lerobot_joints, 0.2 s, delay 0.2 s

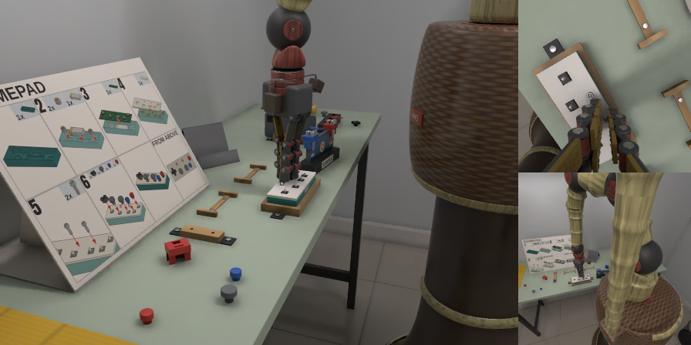R joints -6 30 46 95 0 9 -34, 479 45 51, 0 0 -100, 63 -77 0, 8. Torso joints 394. Base. Camera 587 939 382, -6 -94 -35, -100 6 0
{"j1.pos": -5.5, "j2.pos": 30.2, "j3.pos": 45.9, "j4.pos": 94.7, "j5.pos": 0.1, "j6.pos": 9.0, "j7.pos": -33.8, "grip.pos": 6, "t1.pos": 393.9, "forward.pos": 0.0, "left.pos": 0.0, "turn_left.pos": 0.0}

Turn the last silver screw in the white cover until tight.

{"j1.pos": -4.9, "j2.pos": 30.2, "j3.pos": 46.1, "j4.pos": 94.3, "j5.pos": 0.0, "j6.pos": 9.2, "j7.pos": 11.5, "grip.pos": 0, "t1.pos": 393.9, "forward.pos": -0.1, "left.pos": -0.2, "turn_left.pos": 0.0}
